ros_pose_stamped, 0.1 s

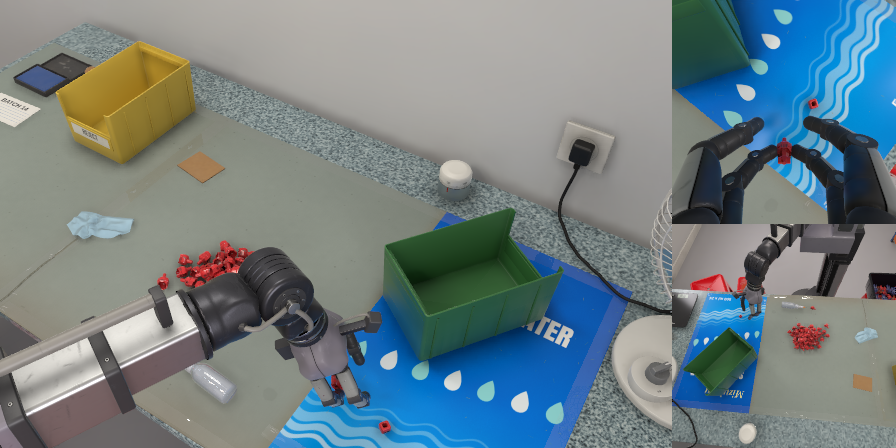R 375 626 64, 27 25 -93, 63 -78 -2, 43, tips 18 -29 147, 18 29 146, -18 15 146, -18 -15 147. Camera 629 196 899, -38 58 -72, 84 55 0
pose: {position: {x: 0.3746, y: 0.6258, z: 0.0642}, orientation: {x: -0.927, y: -0.325, z: -0.173, w: 0.072}}
gripper: {position: 0.0426}
thumb: {thumb_x: 0.0184, thumb_y: -0.0292, thumb_z: 0.1465}
index: {index_x: 0.0184, index_y: 0.0295, index_z: 0.1463}
middle: {middle_x: -0.0184, middle_y: 0.0146, middle_z: 0.1464}
ring: {ring_x: -0.0184, ring_y: -0.0147, ring_z: 0.1467}

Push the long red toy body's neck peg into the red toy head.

pose: {position: {x: 0.3984, y: 0.6258, z: 0.0516}, orientation: {x: -0.978, y: -0.181, z: -0.098, w: 0.028}}
gripper: {position: 0.0425}
thumb: {thumb_x: 0.0184, thumb_y: -0.0294, thumb_z: 0.1471}
middle: {middle_x: -0.0184, middle_y: -0.0011, middle_z: 0.1400}
ring: {ring_x: -0.0184, ring_y: 0.0016, ring_z: 0.1399}
